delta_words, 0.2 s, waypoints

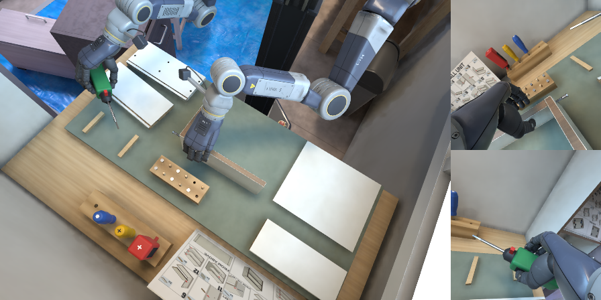R -305 641 425, -14 94 -33, -83 -29 -47, 36, tips 15 20 125, 21 71 126, 4 71 125, -12 71 122, -28 70 109. L -29 689 275, 3 100 4, 53 -5 85, 33, tips 15 -23 124, 21 -71 125, 4 -71 125, -13 -71 122, -27 -74 109. Base. Camera 840, 7 93 35, 100 -7 0

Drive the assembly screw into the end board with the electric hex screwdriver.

R right 2 down 1 tipaway 5 ccw 6 tipright 4 close 15t500530491i499484496m500494499r500497500l500498500 L down 34 away 1 tipaway 0 open 1t500500500i500500500m500501500l500500500 B500500500
